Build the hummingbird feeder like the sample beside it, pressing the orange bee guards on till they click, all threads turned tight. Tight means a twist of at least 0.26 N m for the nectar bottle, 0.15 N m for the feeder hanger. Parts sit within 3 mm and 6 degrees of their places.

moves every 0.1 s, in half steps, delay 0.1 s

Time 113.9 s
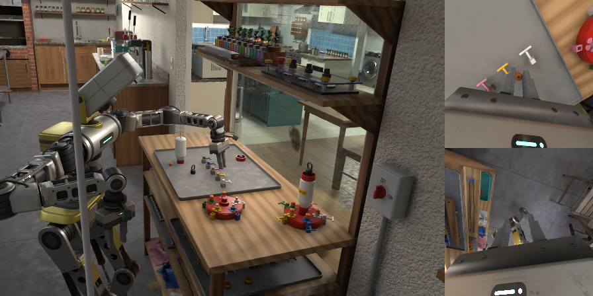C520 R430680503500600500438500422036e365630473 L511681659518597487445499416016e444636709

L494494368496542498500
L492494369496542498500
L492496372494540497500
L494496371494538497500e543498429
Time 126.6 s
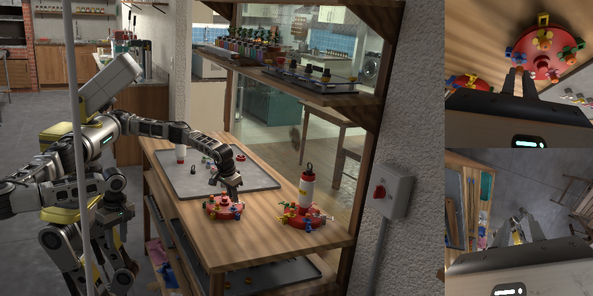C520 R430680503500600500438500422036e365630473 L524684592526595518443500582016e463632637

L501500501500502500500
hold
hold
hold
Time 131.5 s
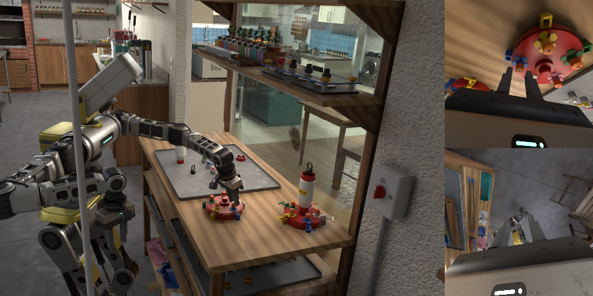C520 R430680503500600500438500422036e365630473 L524682592526595516442502582027e463631639

L473408562487488501503
L463420587483484502500
L457436601481482503500
L453452610481482503500
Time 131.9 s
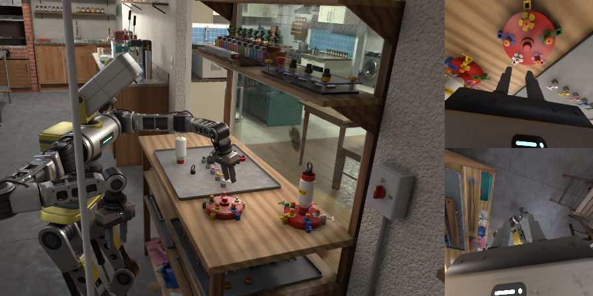C520 R430680503500600500438500422036e365630473 L517665609524597508434511575030e465625665

L451460612480480505500
L448468615478478506500
L446474616477476507500
L448480615475474509500
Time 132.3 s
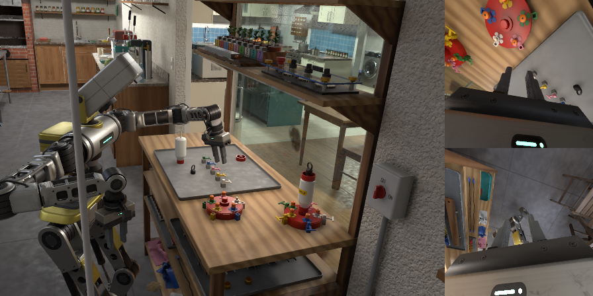C520 R430680503500600500438500422036e365630473 L506657633521598496423519561030e456626693

L449482616475474509500
L447484618477474510500
L446486616475474512500
L446488616475474514500
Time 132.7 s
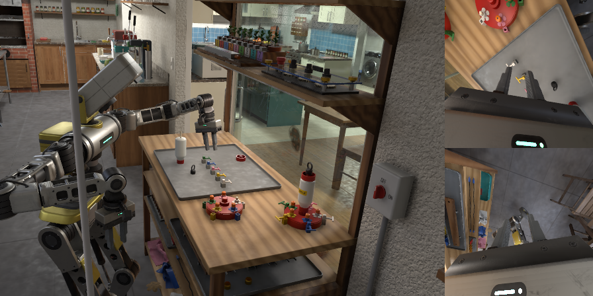C520 R430680503500600500438500422036e365630473 L495653658517597481412523542030e438629715

L446490616477476513500
L446492616477476513500
L446494616478476514500
L446496616479478516500
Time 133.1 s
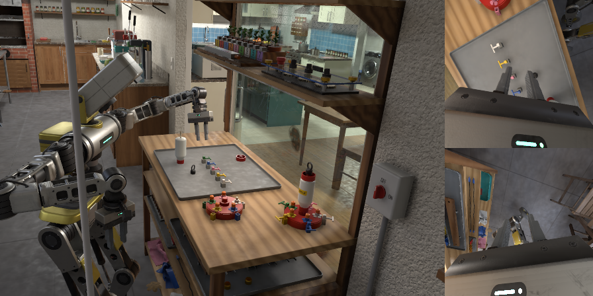C520 R430680503500600500438500422036e365630473 L483652683512594467404520521030e416629727

L446496616479478516500
L446498616481480515500
L446500616484482515500
L445504615487484515500
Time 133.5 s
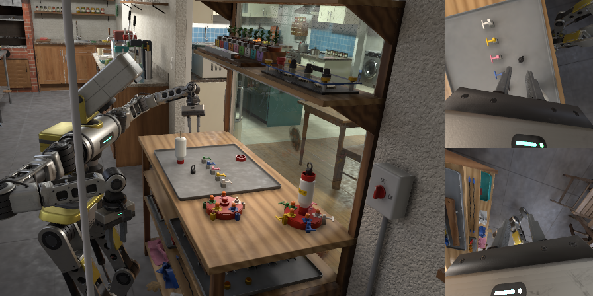C520 R430680503500600500438500422036e365630473 L472651708508589455401511504030e400626731

L443508613487484515500
L439514612487486512500e473500503
L440526603491488511500
L460564566495494507500
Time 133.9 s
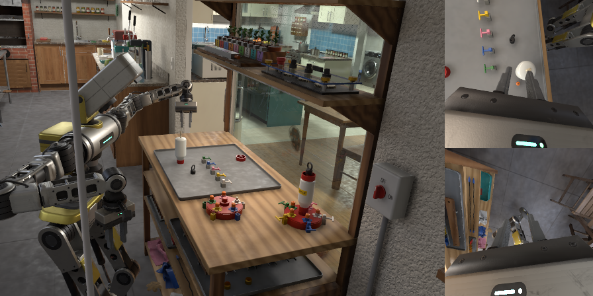C520 R430680503500600500438500422036e365630473 L459654732505585447400502493030e393626731

L482606527498498504500
L496628504
L500628500
L500614500
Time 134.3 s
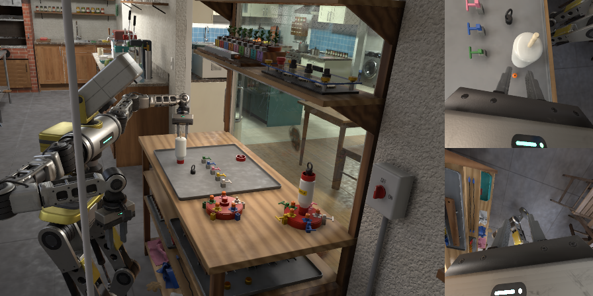C520 R430680503500600500438500422036e365630473 L457679735504584446400500492030e391625731

L500594500
L500554500
hold
L500500500
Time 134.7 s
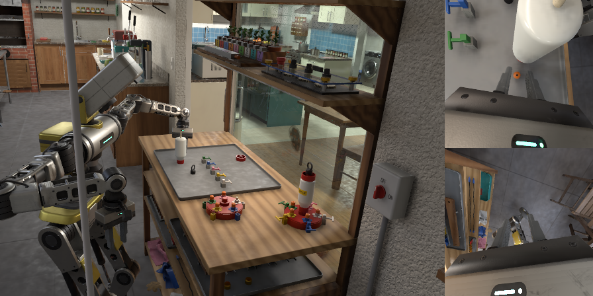C520 R430680503500600500438500422036e365630473 L457692735504584447400500492030e393626731

hold
hold
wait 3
L501512499
L501524499
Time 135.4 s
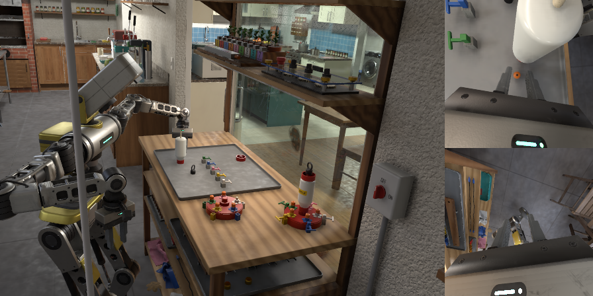C520 R430680503500600500438500422036e365630473 L457692735504585447400500492030e394626731

L500530500
L500530500
L500522500
L500514500
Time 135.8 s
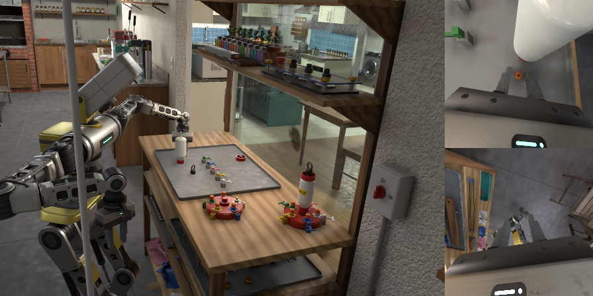C520 R430680503500600500438500422036e365630473 L457698735504584447400500492030e395627731

L500506500
hold
hold
L500500500500500500478
hold
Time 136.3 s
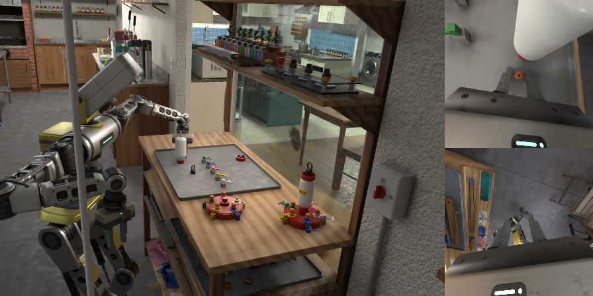C520 R430680503500600500438500422036e365630473 L457699735504585447400500492030e396627731

hold
hold
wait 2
L505472506
L517448506
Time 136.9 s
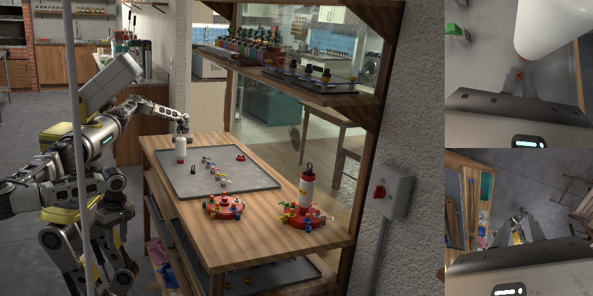C520 R430680503500600500438500422036e365630473 L457699735504585447400500492016e396627731

L554444489
L593456462
L610468443
L611474432
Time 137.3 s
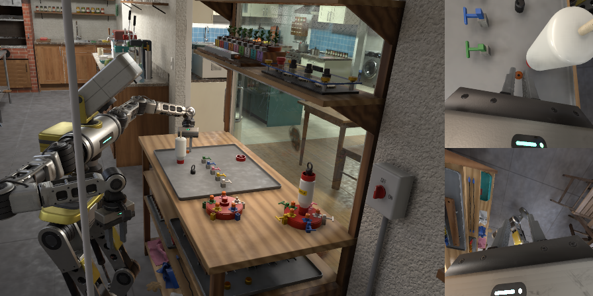C520 R430680503500600500438500422036e365630473 L471688731504585447400500492016e406630730

L606478423
L600480417e574508474
L594484410e569502469
L586484404e568498468
